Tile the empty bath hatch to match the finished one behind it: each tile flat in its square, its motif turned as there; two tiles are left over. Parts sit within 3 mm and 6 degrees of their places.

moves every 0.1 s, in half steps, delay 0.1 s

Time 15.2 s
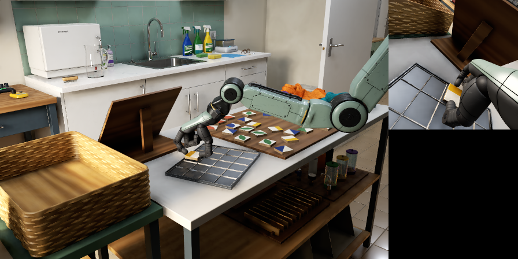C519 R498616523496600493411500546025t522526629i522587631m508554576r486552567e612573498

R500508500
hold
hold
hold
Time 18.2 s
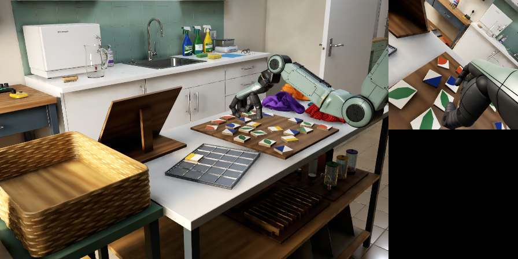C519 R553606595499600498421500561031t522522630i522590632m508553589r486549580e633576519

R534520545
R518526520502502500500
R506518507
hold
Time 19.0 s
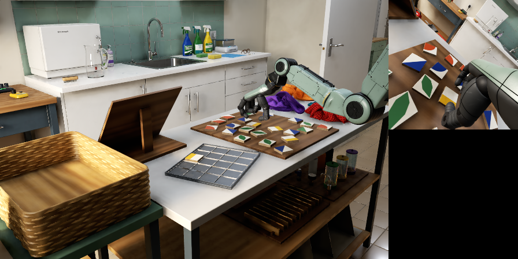C519 R561611606500600500422500563031t522522630i522590632m508553589r486549580e635576522

R500518498
R500522498
R498522499
R498516500
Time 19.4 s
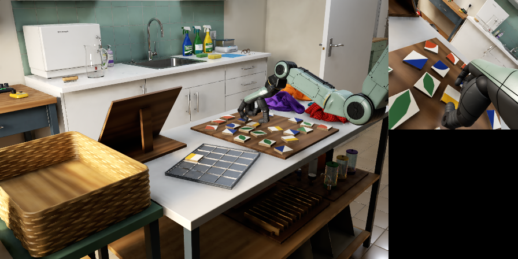C519 R561614605500600500422500563031t522522630i522590632m508553589r486549580e635576521

R500510500
hold
hold
hold
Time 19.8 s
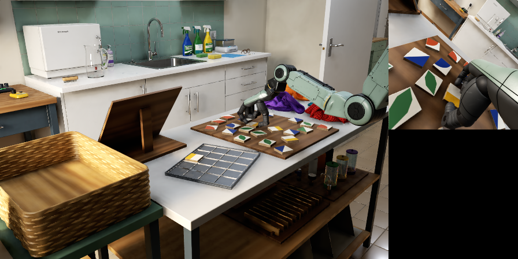C519 R561617605500600500422500563031t522522630i522590632m508553589r486549580e636576521

Rt501503499i501497499
Rt501505499i501495499
hold
Ri500496499
Rt499497501i500499500
Rt499500500i500497499m500500499r500500499
Rt500502499i501495498m500500496r500500496
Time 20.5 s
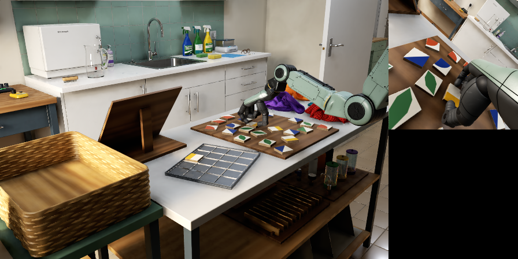C519 R561617605500600500422500563025t522525630i522586631m508553589r486549580e636576521

Rt500502500i501497499
Rt501504498i501494499m500500496r500500496
Rt501505498m500500496r500500497
R500490500i501493498m500500496r500500497
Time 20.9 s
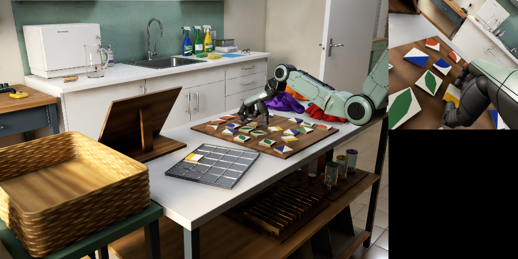C519 R561617605500600500422500563026t522524630i523585630m508553585r486549576e636576521

R500472498t500506498i501492498m500500496r500501497
R495458481m500500496r500501497
R485450450500496500500r500501497
R478460423500494500500m500500497r500501497
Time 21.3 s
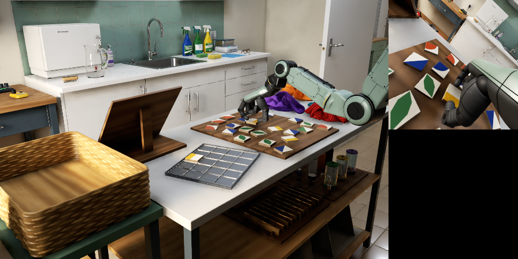C519 R561611604500600500422500563025t523525630i523585631m508553580r486549572e635576521

R474480405500494498500i501492497m500501497r500501497
R472496396498494499500
R472502396498494500500
R472502396498494500500
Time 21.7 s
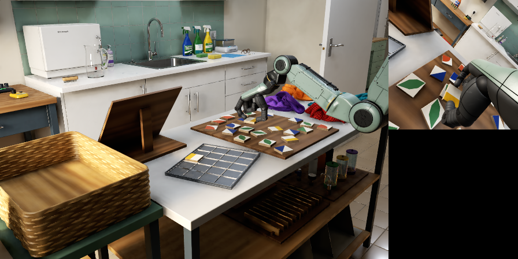C519 R555606584500600501419500559026t523525630i523585631m508554576r486551568e637580511

R472500396498494500500
R470500396500494500500
R470502396498494499500
R472502396498494499500
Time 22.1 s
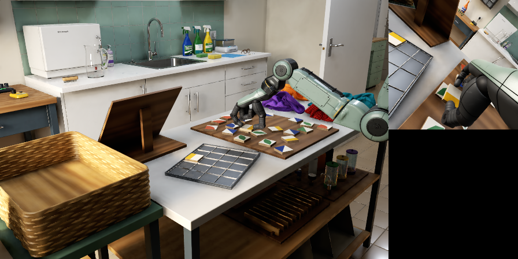C519 R548606561500600501417499556026t523525630i522585631m508554576r486551568e640582501

R472500398498494500500
R472500398498492500500
R470498396498492500500
R472500396498494500500
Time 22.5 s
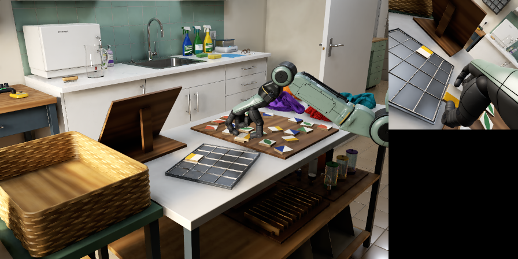C519 R542606537500600501414500552026t523525630i522585631m508554576r486551568e642584494

R472500398498494500500
R473506402498494500500
R473516410498494500500
R480526431
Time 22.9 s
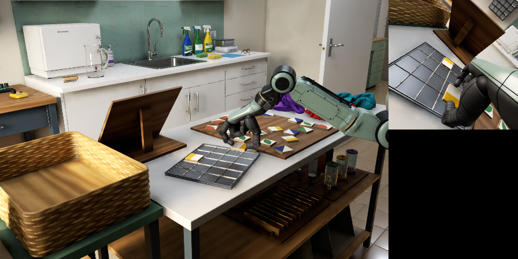C519 R535606515500600500412500548026t523525630i522585631m508554576r486551568e642584490

R491534465500498500500
R498530490
R500514500498498500500
hold
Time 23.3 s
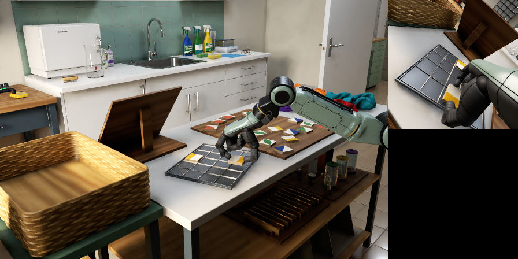C519 R533613505500600501411500546026t523525630i522585631m508554576r486551568e642584488

hold
hold
R500506500t498506498r500501499
R500514500
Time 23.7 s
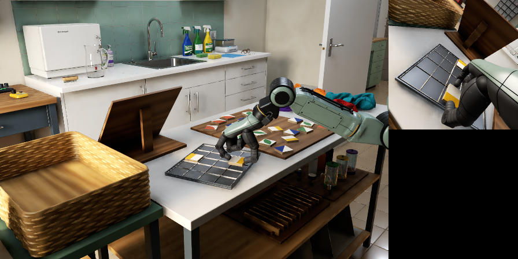C519 R533613505500600500411500546026t523525630i522585631m508554576r486551568e642584488

R500516500
R500514500
R500510500
R500508500
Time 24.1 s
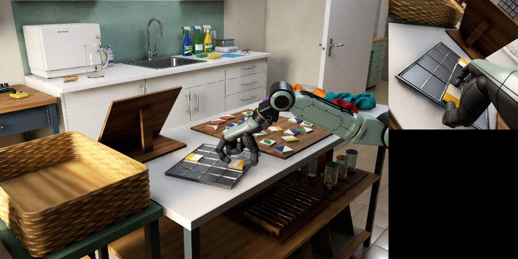C519 R532616505500600500411500546026t521525630i522585631m508554576r486552567e643584488

hold
hold
hold
R500502500t500503499i501496498
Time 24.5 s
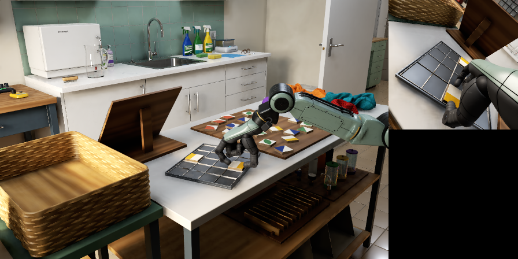C519 R532617505500600500411500546026t521525630i522585631m508554576r486552567e644584488

Rt501500500i500499500
Rt500499500i500501500
R500498500
R500494500t499498500i500502500
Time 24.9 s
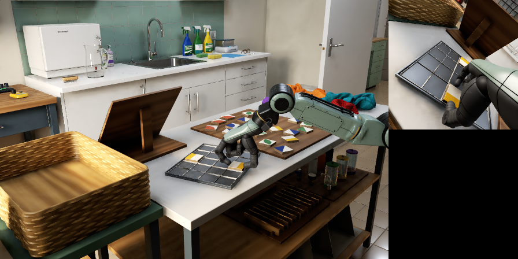C519 R532618505500600500411500546026t522524630i523585631m508554576r486552567e644584488

R502486500t499497500i499504500m500499503r500499503
R502472501t500497501i499505501m500499508r500497507
R506456509t500499501m500498509r500497509
R526452530t501500500m500499509r500498508
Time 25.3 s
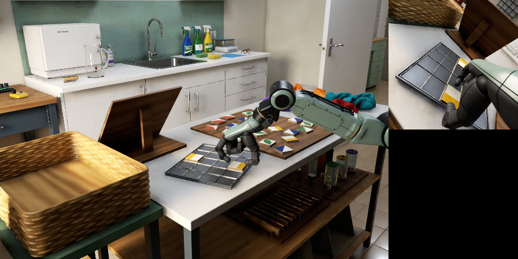C519 R533614505500600500411500546031t521521630i522589631m508553579r486550570e643584488

R547458556m500500506r500500506
R562476573500502500500
R567492578
R570500579500502498500m500500501
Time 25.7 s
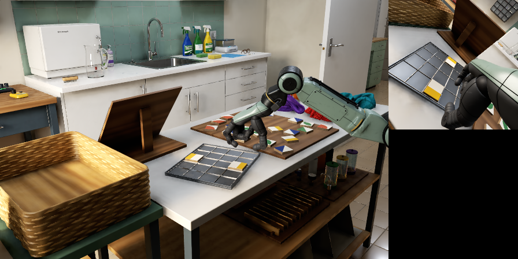C519 R542606516499600500411500546031t522521630i521591632m508552589r486549579e647585489

R570502579
R568502580502504500500
R568500582
R570498579
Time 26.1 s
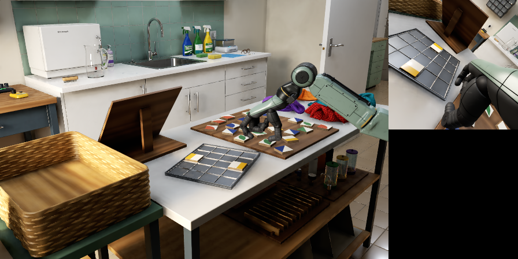C519 R558606534499600499412500548031t522521630i521591632m508552589r486549579e656585488

R570502579501502498500
R568502580
R568500580500504498500
R568500580
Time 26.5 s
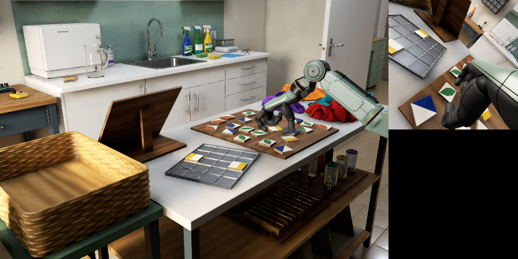C519 R573606552499600500413500549031t522521630i521591632m508552589r486549579e658585487

R568500580
R570500579501502498500
R568500582
R568500580501504498500
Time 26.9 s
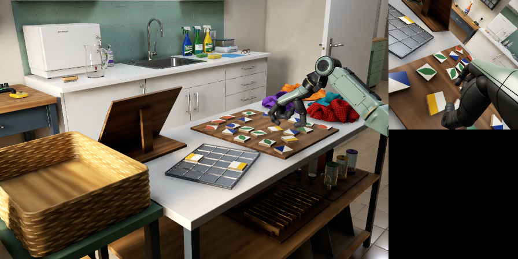C519 R589606569499600499413500550031t522521630i521591632m508552589r486549579e656585492

R568500580
R568500580
R568500580502502500500
R565504576
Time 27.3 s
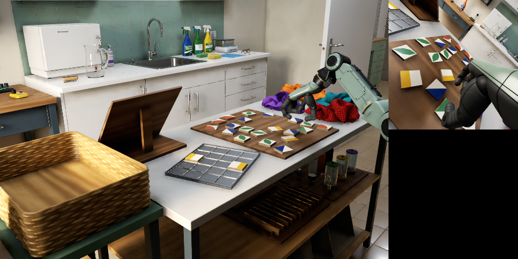C519 R604606587500600499414500551031t522521630i521591632m508552589r486549579e655584501

R558510566501502498500
R538520544
R518526522
R506518507
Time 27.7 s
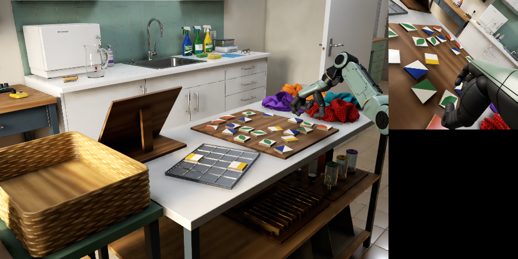C519 R617608601500600500415500552031t522521630i521591632m508552589r486549579e656582511

hold
R500500498500502500500
R500500500
hold
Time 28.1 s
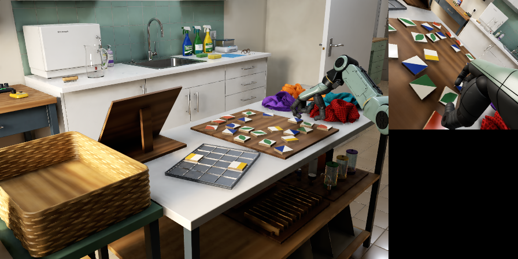C519 R617611602500600500415500553031t522521630i521591632m508552589r486549579e656582511

R500502500
R500510498
R500518498
R498522500
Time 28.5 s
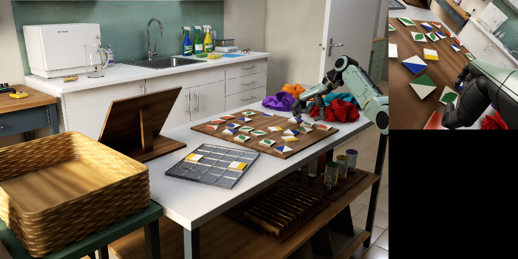C519 R617612602500600500415500553031t522521630i521591632m508552589r486549579e656583510

R498520500
R500516500
R500510500
R500506498
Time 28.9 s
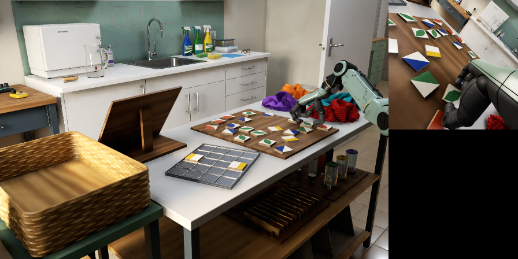C519 R617616602500600500415500553031t522521630i521591632m508552589r486549579e657583509

hold
R500500500
hold
Rt500502499i500498499
Rt501505499i501495499
hold
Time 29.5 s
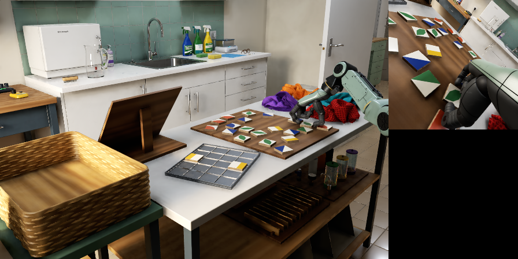C519 R617617602500600500415500553031t522522630i521591632m508552589r486549579e657583509

hold
Rt499500500i501496499
Rt499499501i500497499
Rt499501500i500496498m500500497r500500498
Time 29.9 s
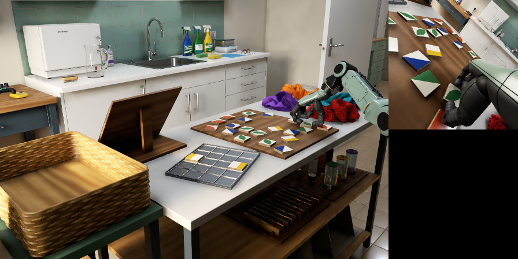C519 R617617602500600500415500553025t522525629i522587631m508552589r486549579e657583509

Rt500503500i500496499m500500496r500500496
R500498500t501506498i501494499
R500482500i501493498m500500496r500500497
R495464495t501507497m500500496r500500497
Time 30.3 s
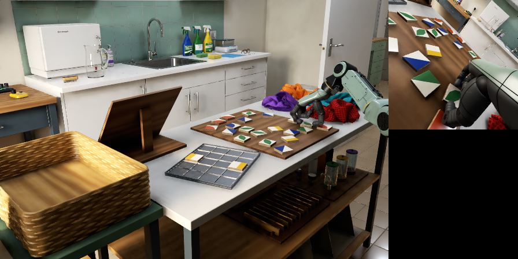C519 R617616602500600500415500553025t522525630i522585631m508552586r486549576e657583509

R473452482500498500500r500500497
R446452466i501492498m500500496r500501497
R426470453500498500500m500500496r500501497
R413490444
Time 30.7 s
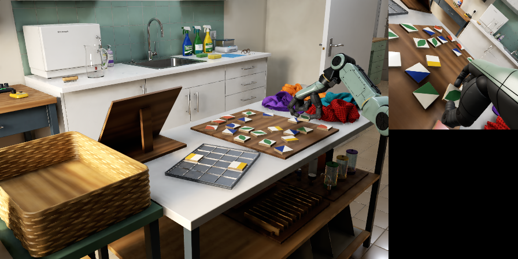C519 R611607598500600500415500553025t523525629i522586631m508552582r486549572e655583509

R411498442500498500500m500500497r500501497
R411498442
R413500442499498502500m500501498r500501498
R413500442499496502500
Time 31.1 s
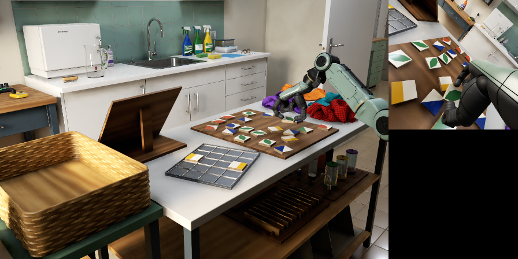C519 R594606587501600500414501552025t523525629i522586631m508552578r486550569e652584503

R412500444
R412500444500498502500
R411500442
R411498442500498502500
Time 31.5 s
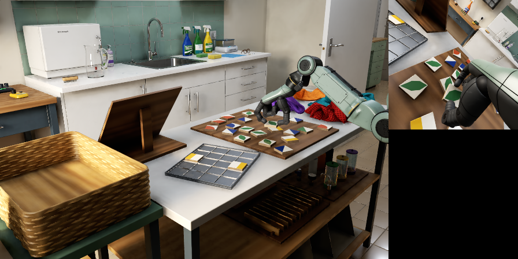C519 R571606573501600500413501550025t523525629i522586632m508553576r486551568e648584500

R413498444
R413500444499498502500
R411500442499496502500
R411500442
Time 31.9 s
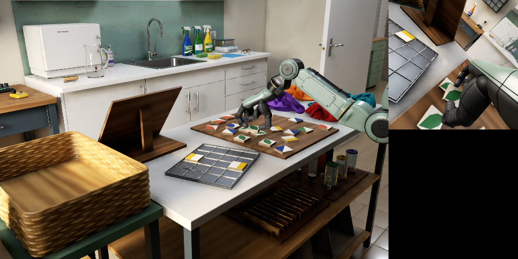C519 R552606560500600500413500549025t523525629i522586632m508553576r486551568e642583500

R412498444
R413500444500498500500
R420510446
R430520454500498502500
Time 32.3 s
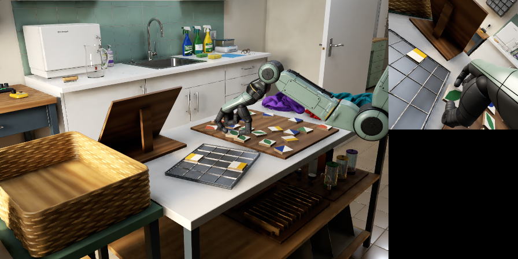C519 R532606547501600500412501548025t523525629i522586632m508553576r486551568e631580501

R458530473
R483532490
R498520499499500502500
hold
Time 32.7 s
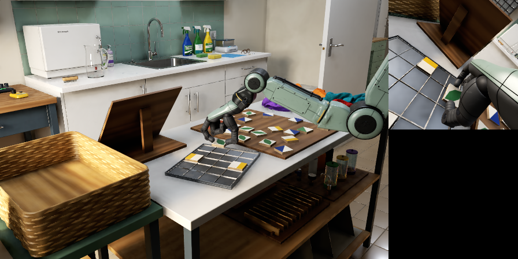C519 R521612540501600500412501547025t523525629i522586632m508553576r486551568e626579500

hold
R500500502
hold
hold
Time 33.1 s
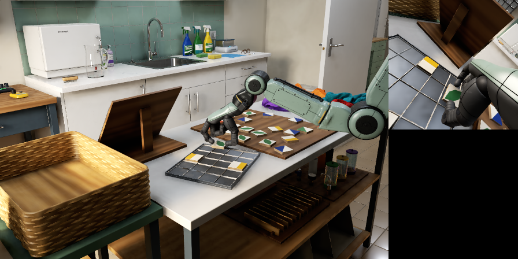C519 R521613540500600500412500547025t523525629i522586632m508553576r486551568e627579499

R502508500
R502516500500498500500
R502518500
R500514500
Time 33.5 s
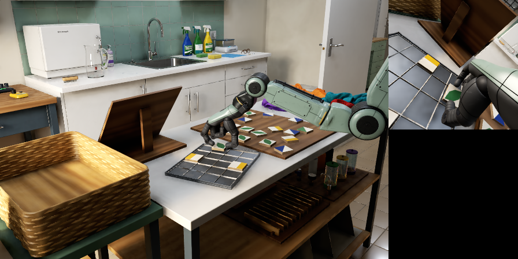C519 R521615540500600500411500546025t523525629i522586632m508553576r486551568e627579499

R500510500
R500508500
hold
hold
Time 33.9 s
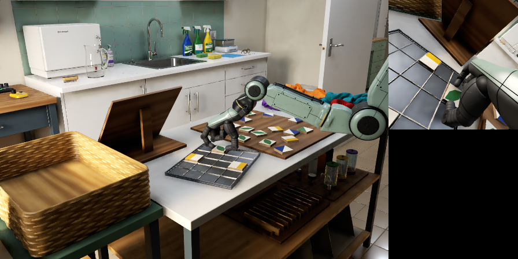C519 R521618540500600500411500546025t523525629i522586632m508553576r486551568e628580499

hold
R500502500t499505499i501493498r500501499
Rt500502499i501498499r500500499
Rt500499500i500501500r500499500
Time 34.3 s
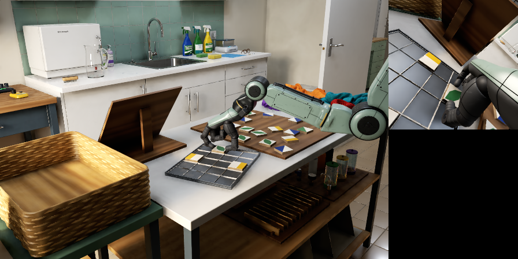C519 R521618540500600500411500546025t523525630i522586631m508553576r486552568e628580499

R500500500r500499501
R500494500t500498500i500501500r500500501
R500488500t500498500i500502500
R502472501t499497501i499504499m500499504r500499503
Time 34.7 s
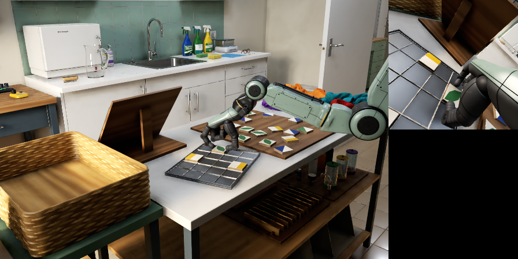C519 R521617540500600500411500546027t523524629i522587631m508553576r486551568e628580499

R504458507i499504501m500500507r500499506
R513454534500506500500i499503501m500500507r500499506
R524458564500512500500i500501501m500500507r500499507
R531472583500512500500m500499506r500499506
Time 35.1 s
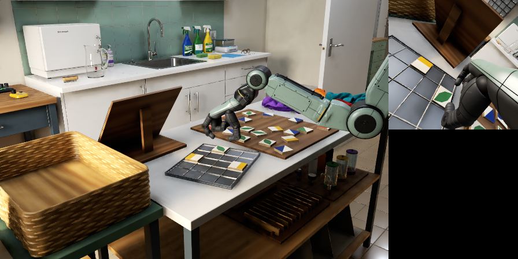C519 R523608545500600500413500549032t522521630i521591632m508553583r486550574e627579501

R534490593500512498500m500500505
R536500594500514498500t500501500m500500503
R536500594500514500500
R536498594502514500500
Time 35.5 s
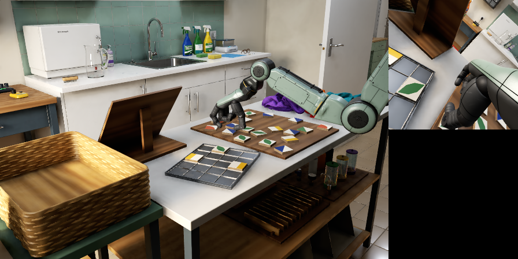C519 R531606566500600499418501557031t522522630i522591632m508553589r486549579e626578507

R536500594502514500500
R536500594502514500500
R536500594502514500500
R538500593502512500500
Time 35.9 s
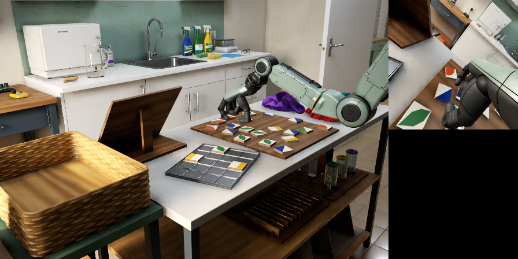C519 R540606587500600499425501566030t522522630i522591632m508552589r486549579e626575515

R536498594502512500500
R536498594500514500500
R536500594500514502500
R535504588502512501500
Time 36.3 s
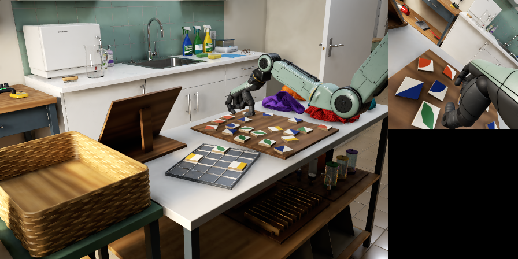C519 R548606608500600499432501573030t522522630i522591632m508552589r486549579e626571525

R529512575502512500500
R519520549502508500500
R510526522
R503518505
